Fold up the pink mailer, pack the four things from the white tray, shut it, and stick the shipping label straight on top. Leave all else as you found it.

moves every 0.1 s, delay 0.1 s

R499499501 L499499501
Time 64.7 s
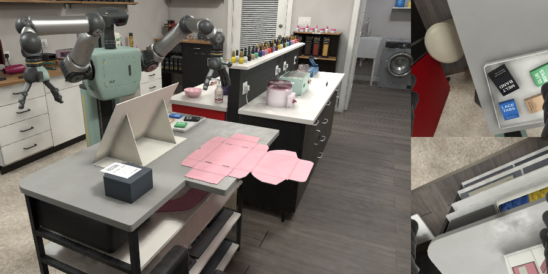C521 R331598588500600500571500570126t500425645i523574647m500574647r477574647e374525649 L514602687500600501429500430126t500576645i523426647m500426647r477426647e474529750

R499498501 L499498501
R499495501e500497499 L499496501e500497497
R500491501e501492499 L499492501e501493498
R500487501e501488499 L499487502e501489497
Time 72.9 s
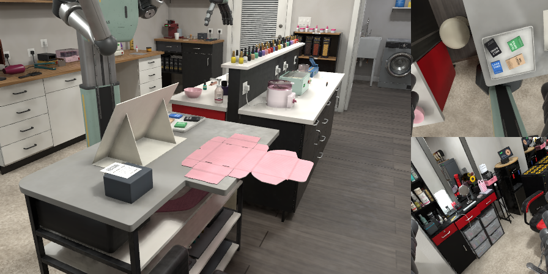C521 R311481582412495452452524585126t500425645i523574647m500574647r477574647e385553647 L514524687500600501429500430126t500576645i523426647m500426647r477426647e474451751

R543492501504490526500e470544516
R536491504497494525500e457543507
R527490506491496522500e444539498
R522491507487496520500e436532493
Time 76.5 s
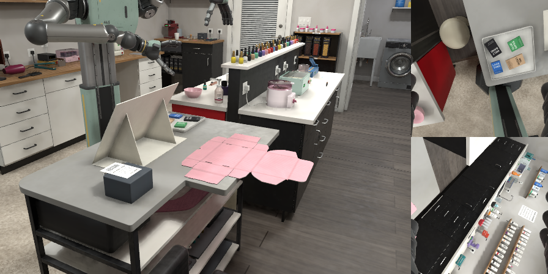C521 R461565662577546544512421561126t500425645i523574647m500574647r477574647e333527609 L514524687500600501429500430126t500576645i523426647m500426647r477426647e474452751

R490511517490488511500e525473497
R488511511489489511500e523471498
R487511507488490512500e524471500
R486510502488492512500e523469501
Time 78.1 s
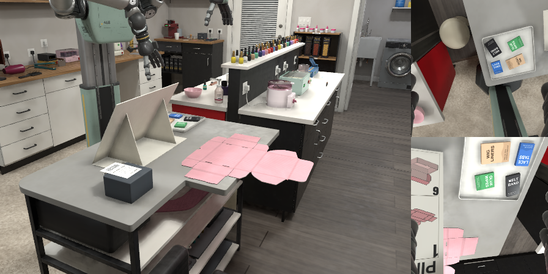C521 R438575648522596514521481596126t500425645i523574647m500574647r477574647e355482614 L514524687500600501429500430126t500576645i523426647m500426647r477426647e474451751

R488493483492501506500e505484507
R489493484492501505500e506486507
R490493486493501505500e505487507
R490493487494502504500e503488506
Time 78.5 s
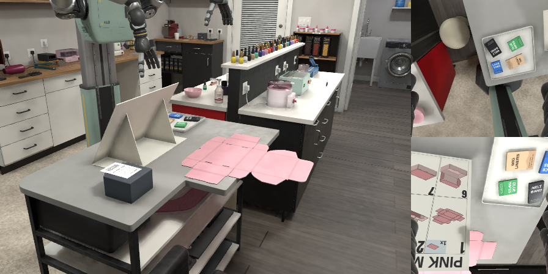C521 R433572641515599503524494597126t500425645i523574647m500574647r477574647e356475617 L514524687500600501429500430126t500576645i523426647m500426647r477426647e474451751

R491493489495502504500e503490505
R492494490496501503500e504492505
R494495492496501502500
R495496494497501502500
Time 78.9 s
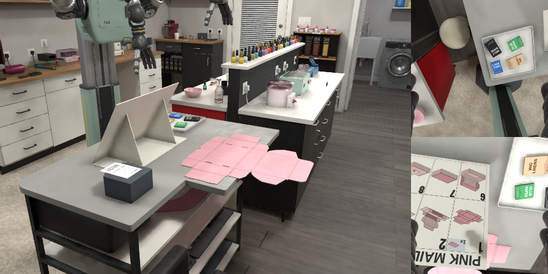C521 R430570636509599496526502597126t500425645i523574647m500574647r477574647e357471619 L514524687500600501429500430126t500576645i523426647m500426647r477426647e474451751

R496497495498500502500
R497497497498500501500
hold
hold
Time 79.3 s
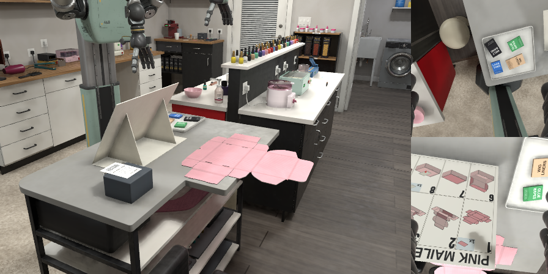C521 R428569634507599492526505596126t500425645i523574647m500574647r477574647e357470619 L514524687499600501429500430126t500576645i523426647m500426647r477426647e474451751

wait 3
R498499501
hold
R498499501
R498499501
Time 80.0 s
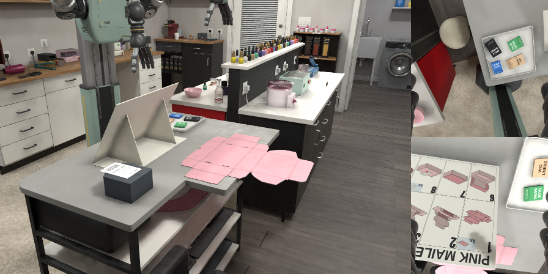C521 R428569634507599492526505596126t500425645i523574647m500574647r477574647e357470619 L514524687499600501429500430126t500576645i523426647m500426647r477426647e474451751

hold
hold
B501496502
B502488505
B504478510
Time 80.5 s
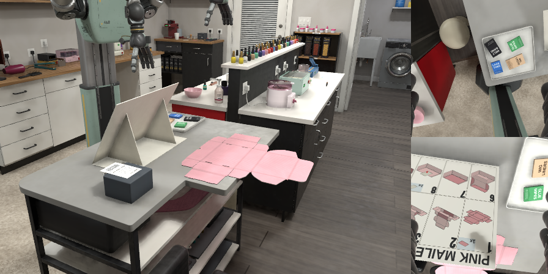C521 R428568633507599492526506596126t500425645i523574647m500574647r477574647e356470618 L514524687499600501429500429126t500576645i523426647m500426647r477426647e473451750

B506469514
B508460517
B509453520
B510448524
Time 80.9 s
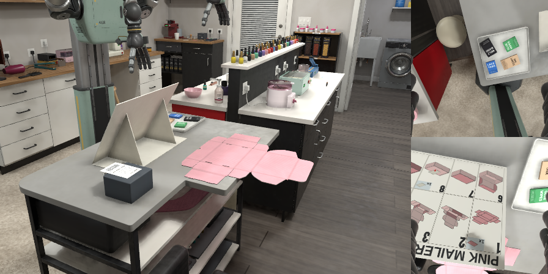C521 R424569624508599493522506597126t500425645i523574647m500574647r477574647e353470604 L508524682499600501432500426126t500576645i523426647m500426647r477426647e464451741

B512441527
B513437528
B514435529
B514432531
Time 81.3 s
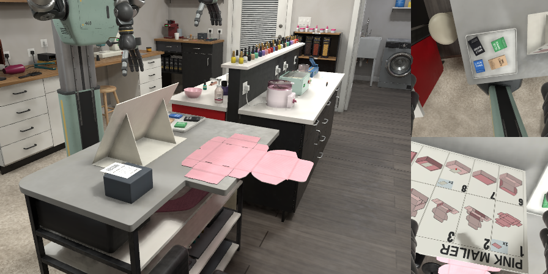C521 R420569608508599493514506599126t500425645i523574647m500574647r477574647e351470581 L499524672499600501439500421126t500576645i523426647m500426647r477426647e449452728

B514432530
B514432530
B513435529
B512440527
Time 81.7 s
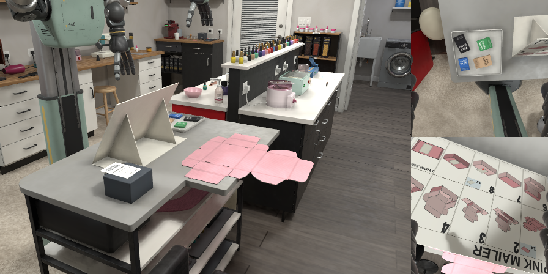C521 R416569589509599494505505600126t500425645i523574647m500574647r477574647e350470556 L488524659499600501446500416126t500576645i523426647m500426647r477426647e434451711

B511445525
B511449523
B509456520
B507464516
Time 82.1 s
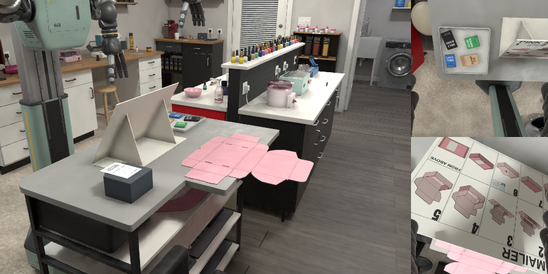C521 R414569573509599495497505600126t500425645i523574647m500574647r477574647e351470537 L481524649499600501453501412126t500576645i523426647m500426647r477426647e424451698

B505472513
B503482508
B502491504
hold
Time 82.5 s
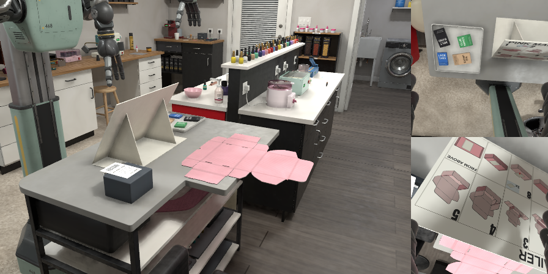C521 R414569566509599496494505600126t500425645i523574647m500574647r477574647e352470530 L478524644499600501455501410126t500576645i523426647m500426647r477426647e420451693

hold
hold
hold
hold
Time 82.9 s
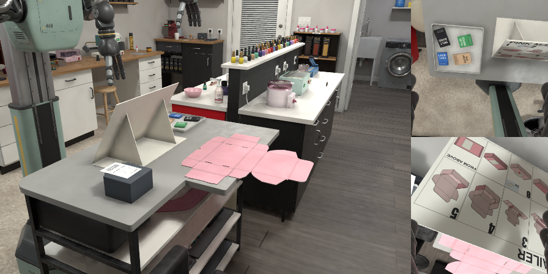C521 R415569567509599495494506600126t500425645i523574647m500574647r477574647e352470530 L479524646499600501456500410126t500576645i523426647m500426647r477426647e421451692

hold
hold
hold
hold
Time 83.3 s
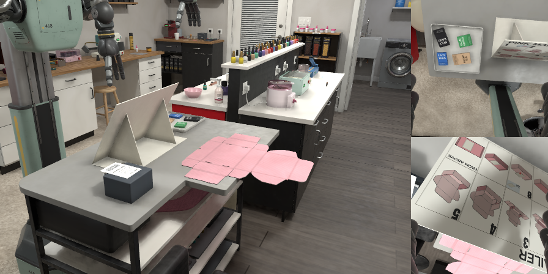C521 R414569566509599495494505600126t500425645i523574647m500574647r477574647e352470530 L479524644499600501455500410126t500576645i523426647m500426647r477426647e421451692

R506501504500493501500t500502500i500498500m500498500r500498500 L497501502500492501500e499499495
R513502507500486501500t500506500i500494500m500494500r500494500 L496503503500484502500e497497494
R516502509500483501500t500509500i500491500m500491500r500491500 L496504504501481502500e497497495
R516502509500482502500t500510500i500490500m500490500r500490500 L495504504501481502500e498498496
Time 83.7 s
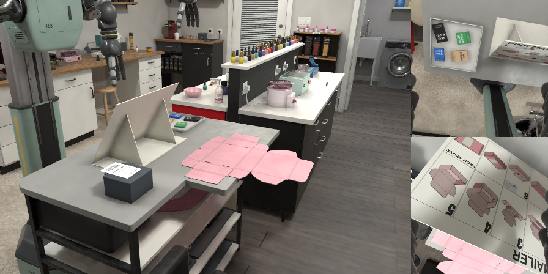C521 R418570568509600496481505598124t500428645i523570647m500570647r477570647e355470533 L478525645497600501470500405126t500576645i523426647m500426647r477426647e419450692

R516502509500482502500t500510500i500490500m500490500r500490500 L495504504500481502500e500500498
R516503509500483501500t500508500i500489500m500489500r500489500 L495504504500481502500e501502499
R516502509500483501500t500507500i500489500m500489500r500489500 L495504504500481502500e502502500
R516502509500483501500t500506500i500489500m500489500r500489500 L495504504500481502500
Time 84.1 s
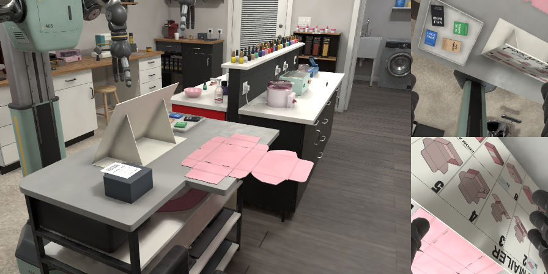C521 R426571572506600498456504590100t500439646i523557647m500557647r477557647e362471540 L477527647494600500498500400126t500576645i523426647m500426647r477426647e419449693

R516502509500483501500t500506500i500489500m500489500r500489500 L495504504499482503500
R516503508500483502500t500507500i500489500m500489500r500489500 L495504503499482503500
R516503508500483502500t500508499i500496500m500496500r500496500 L495504503499481502500e502503505
R515502509500483501500t500509499i500496500m500496500r500496500 L494504504499481502500e501501506
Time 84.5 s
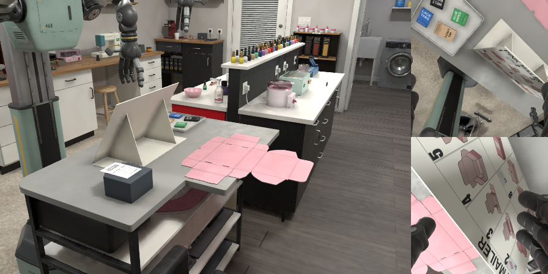C521 R433572576503600500434502575081t500445646i523544647m500544647r477544647e368472548 L475529648491600498526500403126t500576645i523426647m500426647r477426647e420451697

R515502509500482501500t500510500 L494503504499481502500
R515502508500482501500t500501500 L494503503499481502500
R515502508499483501500t500507500i500493499m500493499r500493499 L495504504499481502500
R515502508499484501500t500500499i500499500m500499500r500499500 L495504503499481502500
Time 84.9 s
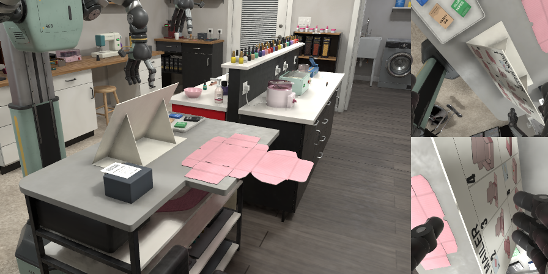C521 R441574580501600500415501552071t500453645i523541647m500541647r477541647e373473557 L473532650489599493555500417126t500576645i523426647m500426647r477426647e422453704

R509501505500490501500t500504500 L495504503498482502500
Ri500502500m500502500r500502500 L494503503498482502500
L493503503498481501500
Rt500502500 L493503502498482501500
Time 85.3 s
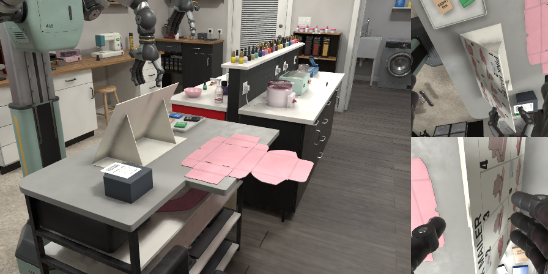C521 R444574582500600500410500544067t500456645i523541647m500541647r477541647e375474561 L472533651489599488574500433126t500576645i523426647m500426647r477426647e423457712

L494504503498481502500
L495504503498481502500
L495504504498482501500
L495503503498482501500
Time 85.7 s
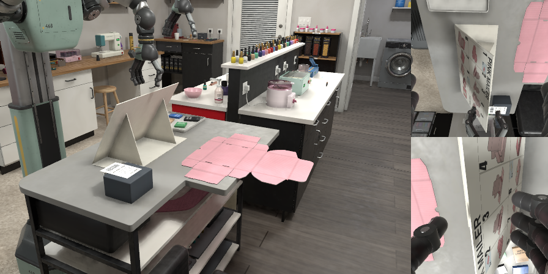C521 R444574581500600500410500544066t500457645i523541647m500541647r477541647e375474561 L470536653492598482592500460126t500576645i523426647m500426647r477426647e424462721

L494503503498482501500
L494504503498481500500
L494504502498481500500e498508515
L494503503498481501500e498507514
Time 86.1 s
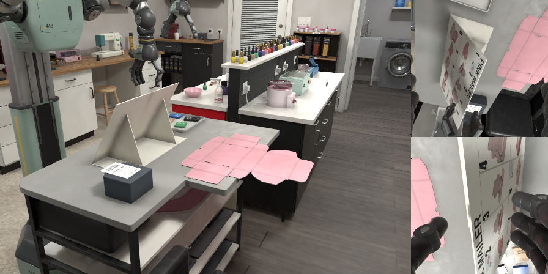C521 R444574581500600500410500545066t500457645i523541647m500541647r477541647e375474561 L469537654497597477599500484126t500576645i523426647m500426647r477426647e423466729

L494503503497481500500e498508514
L495504503497482500500
L494504503498482500500
L494503503498481500500
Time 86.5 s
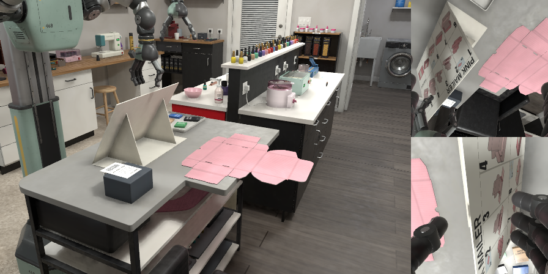C521 R444574582500600500410500545066t500457645i523541647m500541647r477541647e375474561 L467540656504596474599500515126t500576645i523426647m500426647r477426647e421470736

L494503502498481499500
L494504502498482499500
L494504502498482499500
L494504503498481499500
